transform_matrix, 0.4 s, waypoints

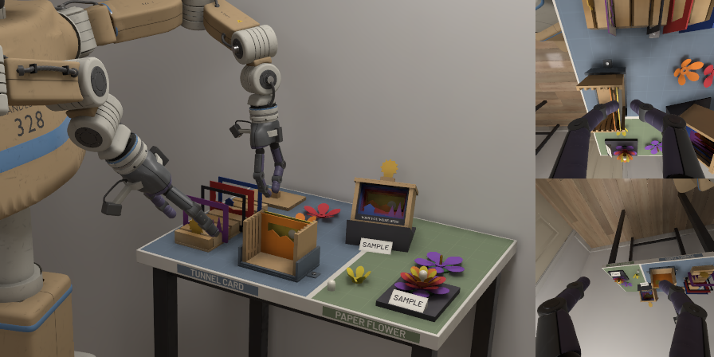R 404 -143 266, 45 44 -77, -77 64 -9, 102, tips 0 -60 146, 0 59 147. L 438 343 148, 14 -7 -99, 31 95 -3, 15, tips 0 16 145, 0 -16 146. Base. Camera 784 -1397 807, -19 92 -34, 98 21 3
right matrix: -0.454 -0.766 0.455 0.404 -0.631 0.637 0.443 -0.143 -0.629 -0.086 -0.773 0.266; gripper: 0.102; thumb: 0.000 -0.060 0.146; index: 0.000 0.059 0.147
left matrix: -0.940 0.311 0.139 0.438 0.303 0.950 -0.075 0.343 -0.155 -0.028 -0.987 0.148; gripper: 0.015; thumb: 0.000 0.016 0.145; index: 0.000 -0.016 0.146
base: 0.000 0.000 0.000

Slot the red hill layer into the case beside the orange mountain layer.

right matrix: -0.455 -0.766 0.455 0.404 -0.631 0.638 0.443 -0.142 -0.629 -0.086 -0.773 0.266
left matrix: -0.940 0.312 0.139 0.331 0.308 0.950 -0.050 0.461 -0.147 -0.005 -0.989 0.141; index: 0.000 -0.016 0.147
